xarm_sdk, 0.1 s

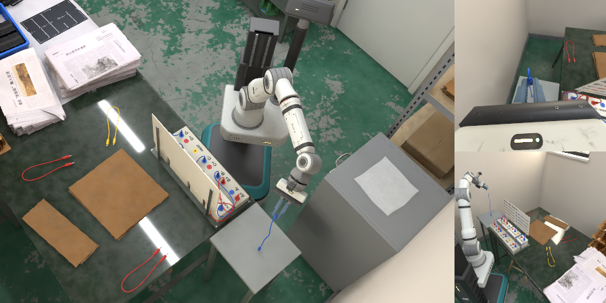R 722 103 396, 61 -33 -72, -47 -88 1, 11. Base. Camera 1343 -179 1888, -50 4 -87, -9 99 10
arm.set_servo_cartesian([721.9, 102.7, 396.2, 179.2, -44.3, -27.3])
arm.set_gripper_position(85)
base.move(0.0, 0.0, 0.0)

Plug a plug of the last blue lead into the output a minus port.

arm.set_servo_cartesian([757.4, 115.0, 390.0, 179.7, -45.2, -25.5])
arm.set_gripper_position(0)
